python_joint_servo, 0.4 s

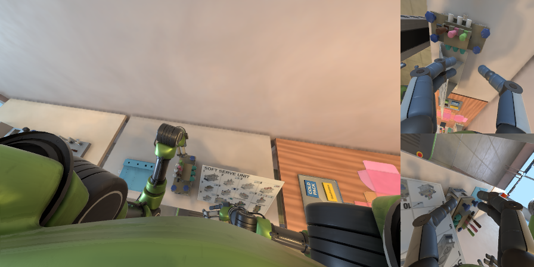R joints -85 -52 135 -17 -71 -27, 112 -30 194, -5 74 -67, -52 56 65, 37, tips 0 -28 146, 12 26 147, -12 26 146. L joints -14 -11 143 -7 -98 -159, 368 143 322, -10 -13 -99, 98 14 -11, 40, tips 0 29 146, 12 -28 147, -12 -28 146. Torso joints 791. Base. Camera 97 10 975, 50 8 -86, 16 -99 0
right.servo_j([-1.476, -0.899, 2.364, -0.295, -1.233, -0.464])
right.gripper.move(0.037)
right.move_thumb(0.000, -0.028, 0.146)
right.move_index(0.012, 0.026, 0.147)
right.move_middle(-0.012, 0.026, 0.146)
left.servo_j([-0.241, -0.193, 2.489, -0.126, -1.712, -2.771])
left.gripper.move(0.040)
left.move_thumb(0.000, 0.029, 0.146)
left.move_index(0.012, -0.028, 0.147)
left.move_middle(-0.012, -0.028, 0.146)
torso.move(0.791)
base.move(0.000, 0.000, 0.000)

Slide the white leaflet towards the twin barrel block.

right.servo_j([-1.476, -0.899, 2.364, -0.295, -1.233, -0.465])
left.servo_j([-0.230, -0.225, 2.528, -0.253, -1.643, -2.849])
left.gripper.move(0.039)
left.move_index(0.012, -0.027, 0.147)
